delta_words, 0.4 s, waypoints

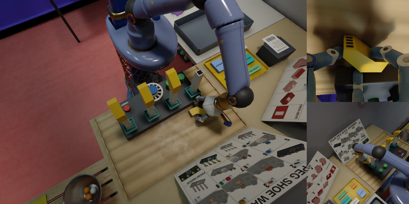R 185 690 249, -26 95 17, -96 -24 -11, 47, tips 0 -33 146, 27 16 146, -27 16 146. Base. Camera 726, -6 92 40, 100 6 0

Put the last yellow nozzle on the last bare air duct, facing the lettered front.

R down 2 away 1 tipaway 0 close 22t500509498i489493497m511494497 B500500500
